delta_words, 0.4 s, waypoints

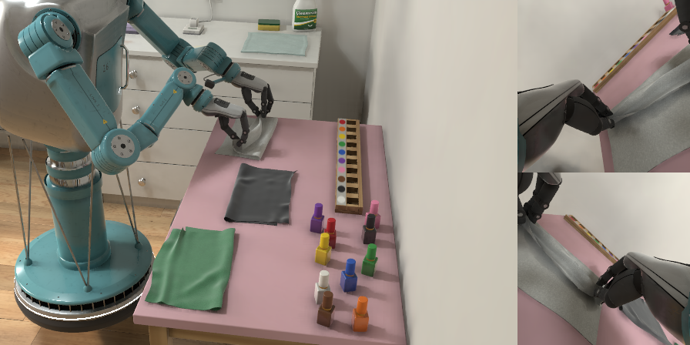R -29 766 1478, 30 95 -7, 93 -31 -19, 0, tips 18 41 122, 21 54 125, 4 44 124. L 33 766 1658, 30 95 -6, -93 31 19, 0, tips 15 -35 125, 21 -50 125, 4 -49 125. Base. Camera 1560, 1 51 86, 100 -3 0

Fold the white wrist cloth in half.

R right 0 open 20t497486502i500513500m500522502 L open 19t500509500i500483501m499485501
